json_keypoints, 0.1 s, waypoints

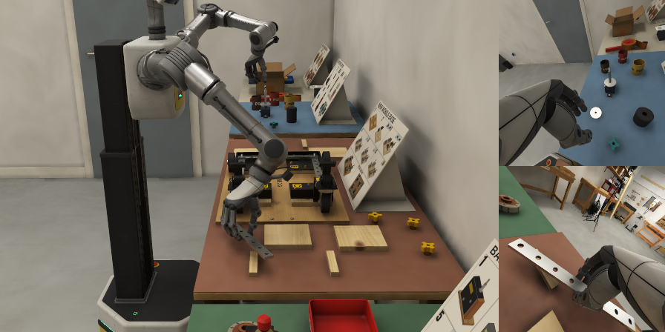R 388 -721 870, 3 -7 -100, -89 -45 0, 20, tips 15 32 134, 25 67 135, 6 67 135, -11 67 132. L 431 480 1074, 28 4 -96, 62 -77 14, 36, tips 14 -24 134, 25 -77 135, 6 -77 135, -11 -77 131. Base. Camera 451 -2018 1508, -3 94 -33, 100 3 -2
{"right": {"points": [384.1, -712.7, 990.0, 405.7, -711.7, 870.3, 370.3, -729.6, 870.4], "thumb": [15.4, 31.5, 133.8], "index": [25.1, 67.3, 135.2], "middle": [5.9, 67.3, 135.4], "ring": [-11.0, 66.9, 131.5]}, "left": {"points": [398.2, 475.0, 1189.3, 448.7, 458.5, 1078.0, 413.8, 502.0, 1070.0], "thumb": [14.3, -24.3, 133.9], "index": [25.3, -76.6, 135.1], "middle": [6.3, -76.9, 134.9], "ring": [-11.0, -77.2, 131.0]}, "base": [0.0, 0.0, 0.000]}

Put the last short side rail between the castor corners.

{"right": {"points": [383.8, -712.5, 1040.0, 399.0, -714.9, 920.3, 376.9, -726.4, 920.3], "thumb": [17.4, 56.2, 125.8], "index": [22.9, 54.7, 131.1], "middle": [6.5, 59.9, 132.9], "ring": [-11.2, 62.6, 130.1]}, "left": {"points": [397.7, 476.0, 1189.3, 448.4, 458.7, 1078.2, 413.2, 502.6, 1069.9], "thumb": [13.8, -23.7, 134.0], "middle": [6.3, -76.1, 134.9], "ring": [-11.0, -77.0, 131.2]}, "base": [-0.1, 0.6, 0.000]}
